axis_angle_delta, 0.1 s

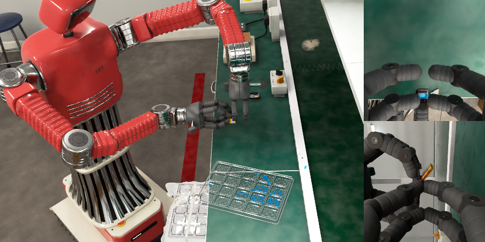R 586 283 87, 71 71 0, 0 0 -100, 0, tips 19 -6 146, 18 5 146, -18 5 145, -18 -5 145. L 628 297 89, 4 -8 -100, 72 -69 8, 6, tips 18 11 130, 18 -10 130, -18 -12 130, -18 11 130. Camera 1533 -552 1050, -66 44 -61, 63 77 -13

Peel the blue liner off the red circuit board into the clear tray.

right position: 0.0 0.0 0.0; thumb: 0.0 2.3 -1.4; index: 0.0 -3.7 -2.6; middle: 0.0 -3.3 -2.3; ring: 0.0 3.3 -2.3
left position: 0.0 0.1 0.4; gripper: 0.6; thumb: 0.0 0.0 0.0; index: 0.0 -0.1 0.0; middle: 0.0 0.1 0.0; ring: 0.0 0.0 0.1
